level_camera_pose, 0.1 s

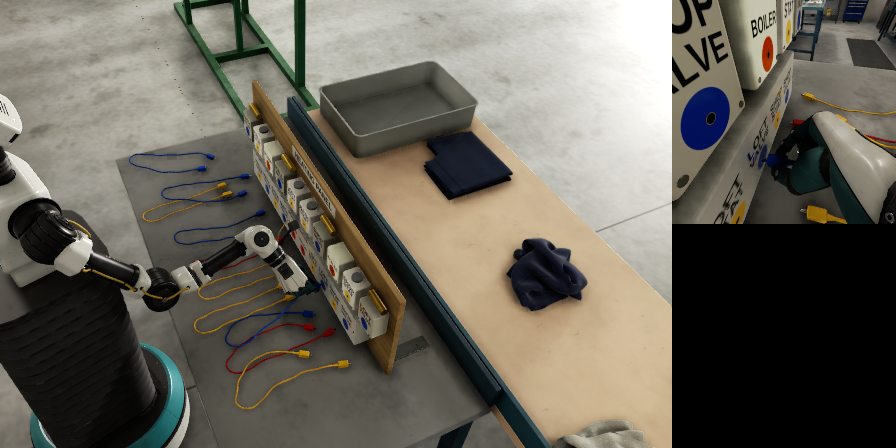R -10 1437 1115, 53 82 22, 39 0 -92, 2, tips 15 35 124, 19 59 126, 7 45 62, -10 43 56, -22 41 51. Base. Camera 1506, 3 72 69, 100 -4 0
R498859529553582522539500408002t500500500i500500500m500500500r500500500l500500500 B500500500

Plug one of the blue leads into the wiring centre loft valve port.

R497859528551582525545500410000t506521492i501477490
